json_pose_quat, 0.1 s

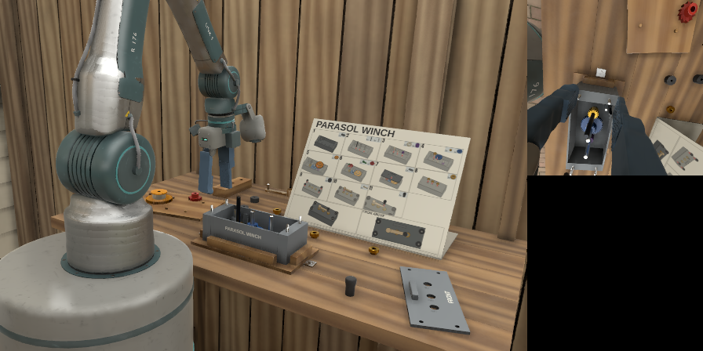R 389 99 130, 8 0 -100, 99 13 8, 56. Base. Camera -350 -740 465, 70 67 -27, 70 -72 4
{"arm": {"position": [0.389, 0.099, 0.130], "rotation": [0.030, 0.661, 0.750, 0.025], "gripper": 0.056}, "base": [0.000, 0.000, 0.000]}

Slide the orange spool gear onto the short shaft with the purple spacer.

{"arm": {"position": [0.391, 0.154, 0.122], "rotation": [0.018, 0.687, 0.726, 0.023]}}
